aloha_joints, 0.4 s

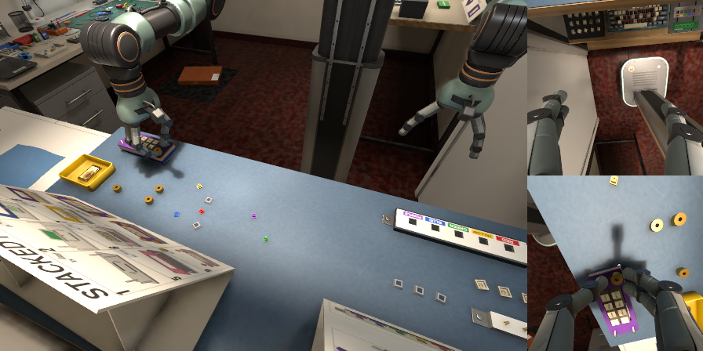R joints -2 22 97 22 -94 18, 408 -354 55, 0 0 -100, 97 -26 0, 20, tips 0 -19 146, 12 18 147, -12 18 146. L joints -46 12 132 9 -85 90, 173 263 62, -1 -1 -100, -13 -99 1, 126, tips 0 75 145, 12 -74 147, -12 -74 147. Torso joints 902. Base. Camera 749 74 471, -61 -27 -75, -37 93 -3
[-0.806, 0.206, 2.302, 0.151, -1.492, 1.576, 1.00, 0.000, 0.075, 0.145, 0.012, -0.074, 0.147, -0.012, -0.074, 0.147, -0.033, 0.378, 1.691, 0.376, -1.647, 0.307, 0.16, 0.000, -0.019, 0.146, 0.012, 0.018, 0.147, -0.012, 0.018, 0.146, 0.902, 0.000, 0.000, 0.000]

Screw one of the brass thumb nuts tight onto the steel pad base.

[-0.806, 0.206, 2.302, 0.150, -1.492, 1.576, 1.00, 0.000, 0.075, 0.145, 0.012, -0.074, 0.147, -0.012, -0.074, 0.147, -0.031, 0.386, 1.685, 0.387, -1.642, -0.634, 0.16, 0.000, -0.019, 0.145, 0.012, 0.018, 0.147, -0.012, 0.018, 0.146, 0.902, 0.000, 0.000, 0.000]
